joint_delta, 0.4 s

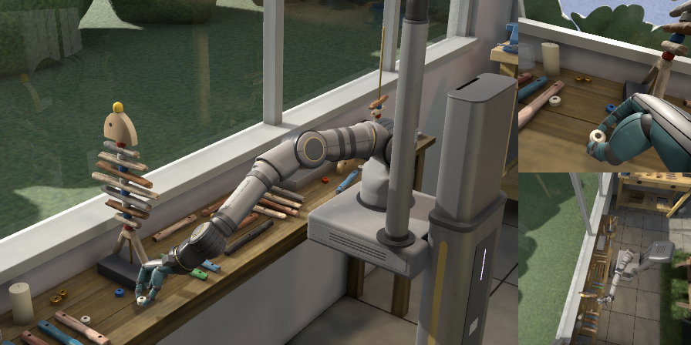R joints -67 75 23 48 -83 50 142, 305 623 39, 9 53 -85, 99 -17 0, 9, tips 13 22 104, 13 51 105, 6 37 56. Torso joints 517. Base. Camera -734 1470 957, 58 -70 -42, -77 -64 0

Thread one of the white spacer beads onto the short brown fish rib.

R592268495829481492625491t501513497i501488496m500500497 B500500500
